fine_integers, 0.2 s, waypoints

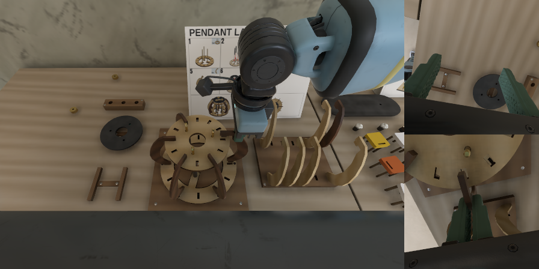R 406 -86 179, 0 0 -100, 100 0 0, 5. L 395 426 280, -2 21 -98, 100 5 -1, 76. Base. Head 0 57. Camera 177 0 534, 54 0 -84, 0 -100 0
40605,-8621,17898,22168,22225,7,477,39478,42569,27961,-20570,-21507,-2072,7612,0,0,0,-7,9954

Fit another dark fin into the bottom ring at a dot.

40605,-8420,17098,22150,22231,-4,0,39436,42569,27956,-20569,-21504,-2072,7612,9,-1,1,-10,9948
